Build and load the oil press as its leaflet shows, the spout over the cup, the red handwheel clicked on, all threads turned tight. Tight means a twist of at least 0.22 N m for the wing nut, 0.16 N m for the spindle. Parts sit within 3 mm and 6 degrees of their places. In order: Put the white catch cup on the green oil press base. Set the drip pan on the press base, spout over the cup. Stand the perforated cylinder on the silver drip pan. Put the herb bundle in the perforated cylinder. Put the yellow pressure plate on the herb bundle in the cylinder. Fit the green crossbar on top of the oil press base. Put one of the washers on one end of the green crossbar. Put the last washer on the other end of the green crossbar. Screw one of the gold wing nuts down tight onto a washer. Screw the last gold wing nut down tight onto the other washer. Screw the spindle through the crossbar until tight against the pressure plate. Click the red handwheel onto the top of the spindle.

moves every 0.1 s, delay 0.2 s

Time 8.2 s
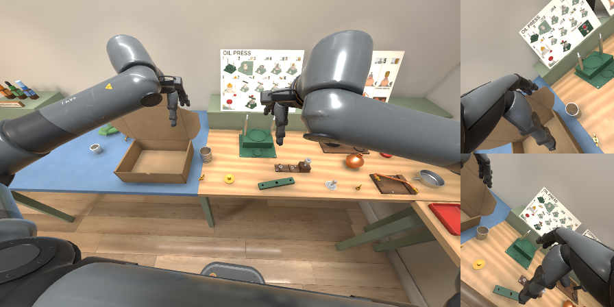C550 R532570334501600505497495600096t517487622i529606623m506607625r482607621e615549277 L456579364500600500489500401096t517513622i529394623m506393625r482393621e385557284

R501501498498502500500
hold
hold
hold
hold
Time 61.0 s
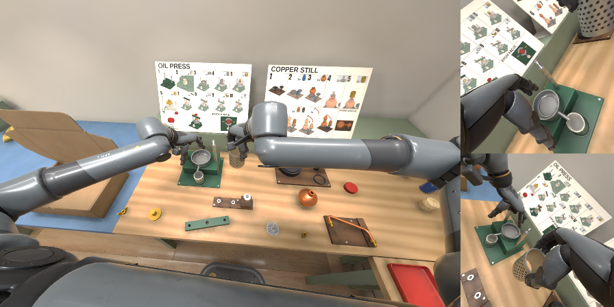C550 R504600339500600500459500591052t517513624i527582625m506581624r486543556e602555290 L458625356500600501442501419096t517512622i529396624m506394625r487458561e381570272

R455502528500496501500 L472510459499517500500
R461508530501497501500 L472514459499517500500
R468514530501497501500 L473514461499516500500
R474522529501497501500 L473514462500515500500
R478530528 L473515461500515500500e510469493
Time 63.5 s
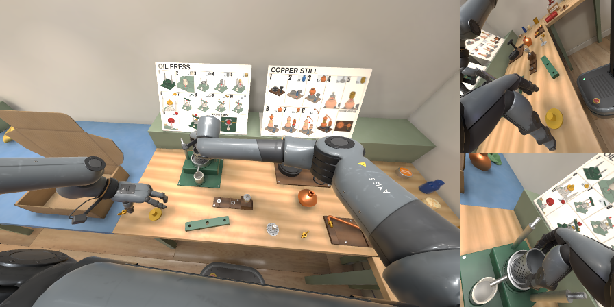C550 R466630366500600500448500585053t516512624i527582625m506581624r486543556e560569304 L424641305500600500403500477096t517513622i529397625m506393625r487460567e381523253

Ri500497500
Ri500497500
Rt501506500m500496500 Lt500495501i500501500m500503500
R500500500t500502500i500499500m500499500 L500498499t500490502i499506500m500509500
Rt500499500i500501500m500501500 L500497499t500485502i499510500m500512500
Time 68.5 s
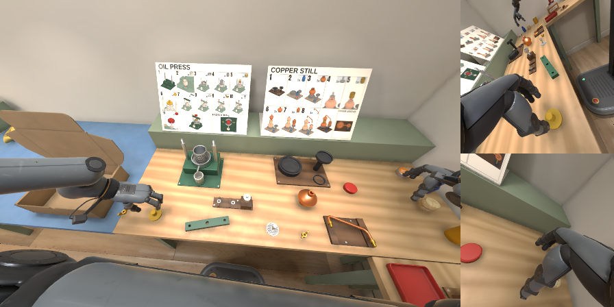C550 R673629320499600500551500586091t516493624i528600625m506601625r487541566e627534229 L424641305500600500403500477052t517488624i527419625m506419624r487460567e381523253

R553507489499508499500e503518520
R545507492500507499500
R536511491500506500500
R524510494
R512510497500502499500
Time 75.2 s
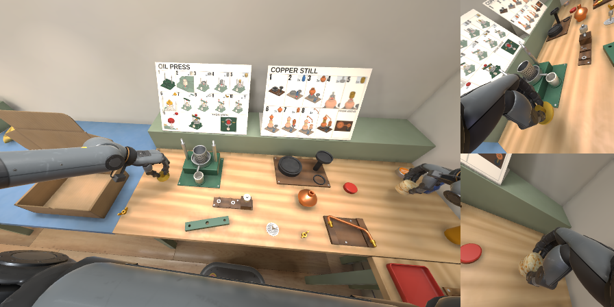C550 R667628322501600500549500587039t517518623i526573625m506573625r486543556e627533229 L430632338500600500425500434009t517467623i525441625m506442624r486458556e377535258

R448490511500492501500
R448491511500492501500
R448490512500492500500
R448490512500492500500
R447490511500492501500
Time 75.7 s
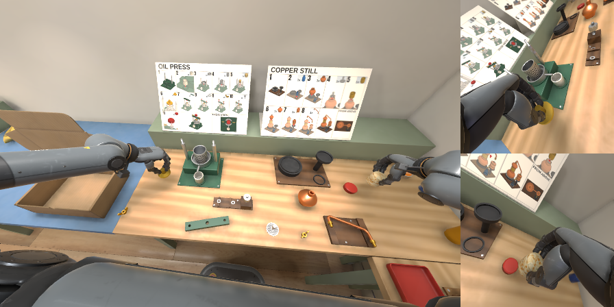C550 R638623328500600500535500594039t517518623i526573625m506573625r486543556e626530227 L430631341500600501427500432009t517467623i525441625m506442624r486458556e377536258

R447491511500492501500
R448490512500492500500
R448490512500492500500
R448490511500492501500e502508518
R448490511500492501500
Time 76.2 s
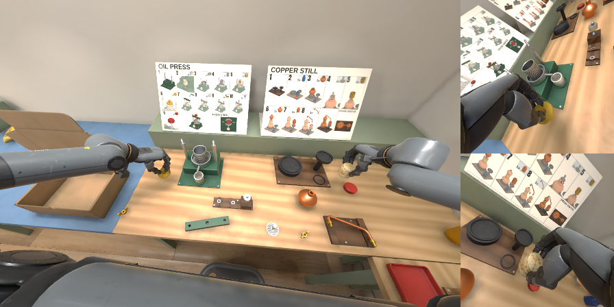C550 R609618334500600500521500598039t517518623i526573625m506573625r486543556e627532230 L430631341500600501427500432009t517467623i525441625m506442624r486458556e377536258

R447489512500492500500
R447491511500492500500
R448490511500492500500
R448490512500492500500
R448490512500492501500e492513537
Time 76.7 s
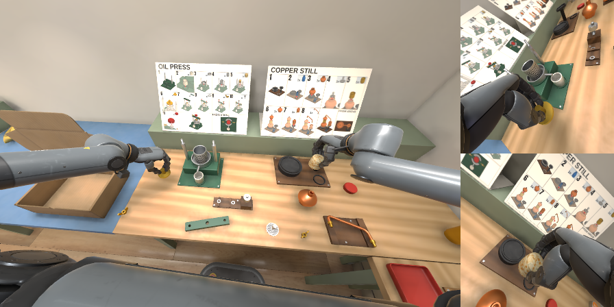C550 R581612340500600500506500600039t517518623i526573625m506573625r486543556e628539242 L430631341500600501427500432009t517467623i525441625m506442624r486458556e377536258

R448490511500492501500e490511537
R448490511500492500500e488512538
R448490511500492500500e483511540
R447490511500492500500
R448490512501492500500
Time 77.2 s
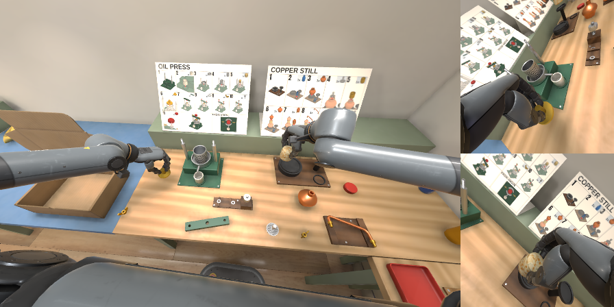C550 R555607346499600499492501600039t517518623i526573625m506573625r486543556e623546262 L430631341500600501427500432009t517467623i525441625m506442624r486458556e377536258

R448489512501492501500
R447489511500492501500
R447490511500492500500e467499536
R448490511501492500500
R448489511501492500500
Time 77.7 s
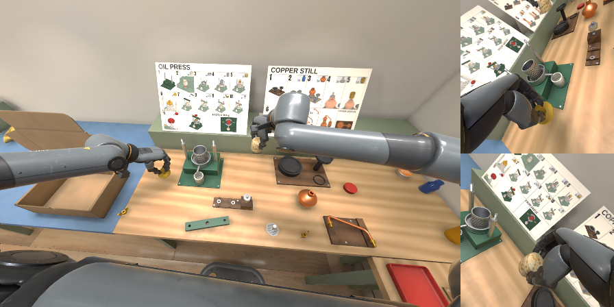C550 R524602353499600499476501597039t517518623i526573625m506573625r486543556e610551283 L430631341500600501427500432009t517467623i525441625m506442624r486458556e377536258

R448489511500492501500
R448490511500493501500
R449493511501493500500e458496521
R450499510501492500500e458497518
R453508510501493501500
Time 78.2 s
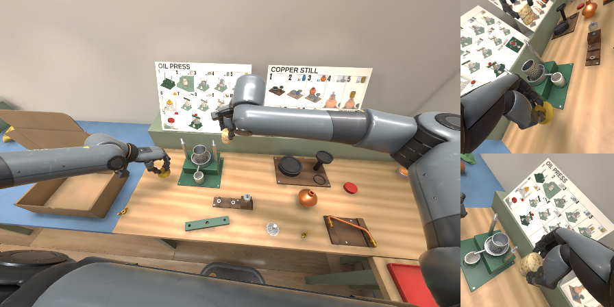C550 R495596359500600499462501592039t517518623i526573625m506573625r486543556e589550299 L430631341499600501427500432009t517467623i525441625m506442624r486458556e377535258

R459520509500494501500
R465529508500494501500
R474532506501496501500
R482531504501497500500
R491523503
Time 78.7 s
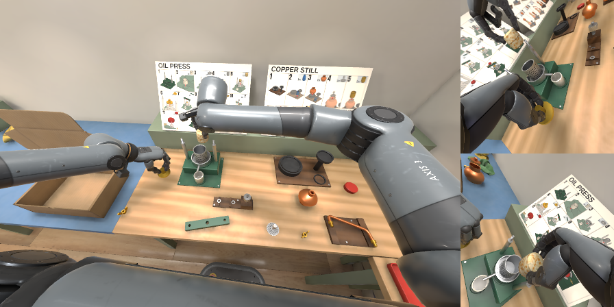C550 R471602364500600499450501587039t517518623i526573625m506573625r486543556e567553306 L430631341500600501427500432009t517467623i525441625m506442624r486458556e377535258

R497514501
R500506500
hold
hold
hold
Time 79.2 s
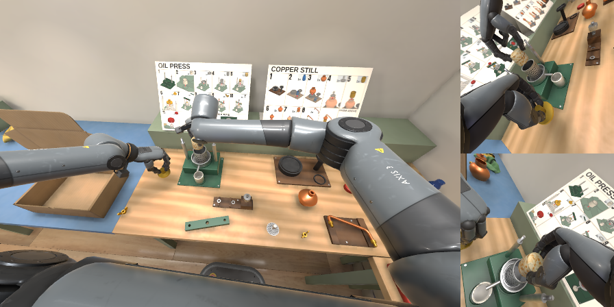C550 R465613365500600499448501585039t517518623i526573625m506573625r486543556e561558306 L430631341500600501427500432009t517467623i525441625m506442624r486458556e377535258

R500502500t500508499i500497500m500494498e499499500
R501506500t500506500m500495498e500498500
R502514500t500505500i500498500r500499501e501503499
R502520500t500505500m500496499e500512498 Lt502488497i499508498m500507497r500499500
R500521500m500497499r500499502e498511498
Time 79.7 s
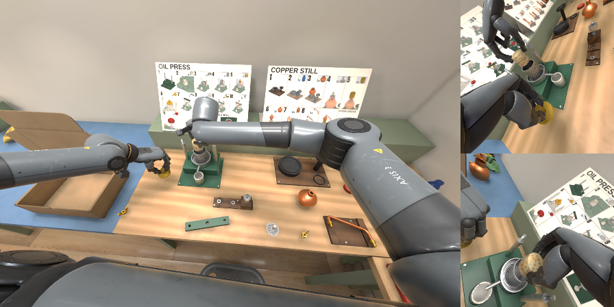C550 R466616366500600500448500585039t516517624i526573625m506572625r486543556e561559306 L430631341500600501427500432009t517467623i525441625m506442624r486458556e377536258

R500520500t500505499
R500514501i500499500r500499502
R500508501m500497499
R500503500t500504500r500500502
hold
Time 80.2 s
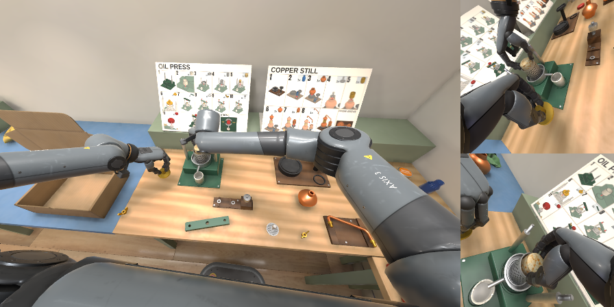C550 R466625366500600499448501585040t516517623i526573625m506572624r487542559e560564305 L430631341500600501427500432009t517468624i524442625m506442624r486457556e377536258

Rr500500501
hold
Rt500504500m500498500
Rt500501500i500499500m500499500
Rt500499500i500501500m500501500
R500498500t500498500i500502500m500501500
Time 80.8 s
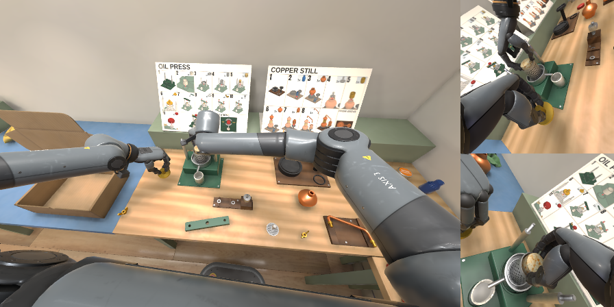C550 R466626366500600499448500585040t516516624i526573625m506572624r487542560e560564305 L430631341500600501427500432009t517468624i524442625m506443624r486457556e377536258

R500496499t500498500i500503500m500502500 L501499500
R502491497t500497500i501505500m500505500r500500501 L504496502
R504487493500502500500t500492500i501510500m500511500r500499503 L508490505499500500500
R509485483500504500500t501492500i501511500m500512500r500499504 L515482511
R514487473500506500500r500499504 L522474515500501500500
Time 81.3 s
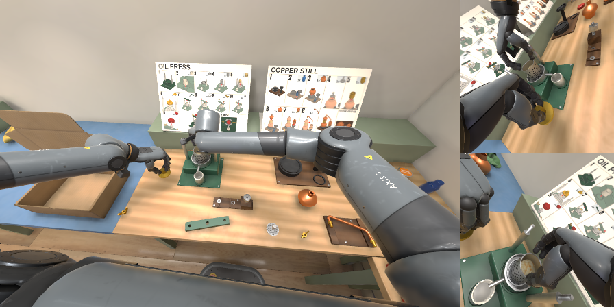C550 R466624365500600500448500585045t516514624i526577625m506575625r487541561e561564306 L431631341500600501427500432009t517468624i524442625m506443624r486457556e377536258

R522493465500508500500t500498500i500503500r500500503 L528467519
R528500459500510500500r500500502e532502493 L531463522500501500500
R534505458500511500500 L533463524
R538508460499512500500 L534466525500501500500
R542510465499512499500 L536475526500502499500
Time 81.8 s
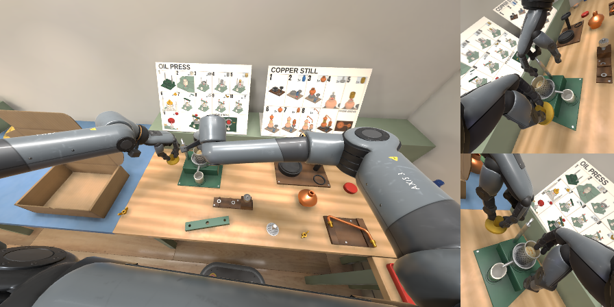C550 R475619350500600500459499591064t517506624i527587625m506587625r487540566e574563304 L443616350500600500426500433009t517468624i524442625m506443624r486457556e377542264

R545511470499512499500e536505482 L536485526
R548512475499512499500e538503479 L532497522500501500500
R550511479499511499500e538501476 L526504518
R547510484499510499500e535500475 L516507511501501500500t501487496m500505498
R540508489500508500500e529499476 L507506505
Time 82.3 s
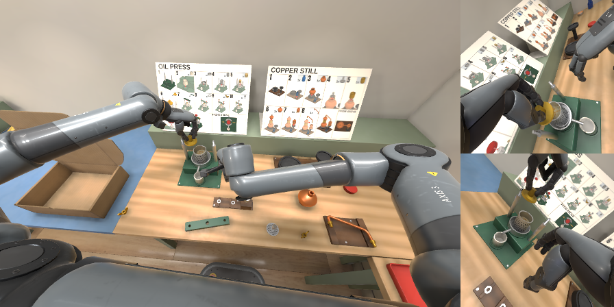C550 R498624333499600500480499598064t516506624i527587625m506587625r487540566e594567294 L462605363500600499425500434009t517468624i524442625m506443624r486457556e384558281

R529506493500506500500e520498482 L502504501
R518503496500504499500e513497489
R508502499
R503501500
hold
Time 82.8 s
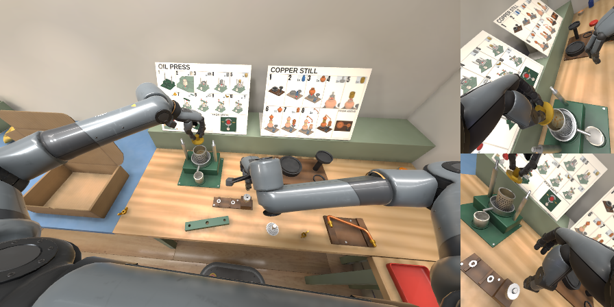C550 R516627327500600501494499600064t516506624i527587625m506587625r487540566e607566284 L466608367500600500424500435009t517468624i525442625m506442625r486457556e387562286

hold
L500502499
L499506498
L499514498
L500521499
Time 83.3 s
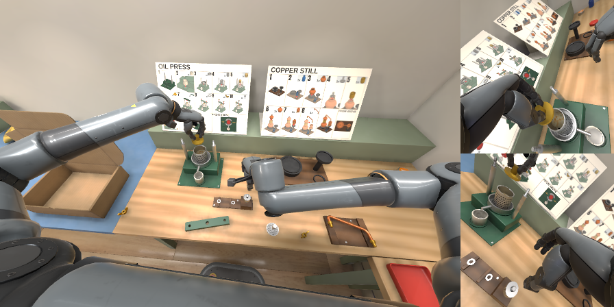C550 R517627327500600500494500600064t516506624i527587625m506587625r487540566e608566283 L466608366500600500424500435009t517468624i525442625m506442625r486457556e387562285

L500526499
L500527499
L500522500
L500516501
L501508503
